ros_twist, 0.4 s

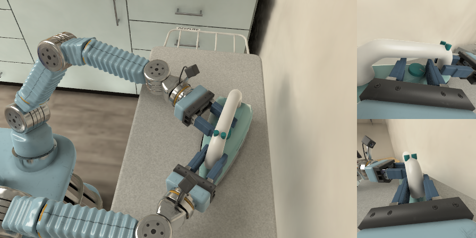R 715 -78 965, 48 88 1, 88 -48 6, 35. L 736 -2 971, 80 -59 -9, -59 -81 -1, 48. Camera 661 -471 1574, -5 63 -78, 99 11 2

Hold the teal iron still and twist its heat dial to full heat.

right_twist: {linear: {x: 0.000, y: -0.002, z: 0.000}, angular: {x: 0.00, y: 0.00, z: 0.00}}
right_gripper: {position: 0.031}
left_twist: {linear: {x: 0.000, y: -0.002, z: -0.004}, angular: {x: -0.01, y: 0.00, z: 0.67}}
left_gripper: {position: 0.048}
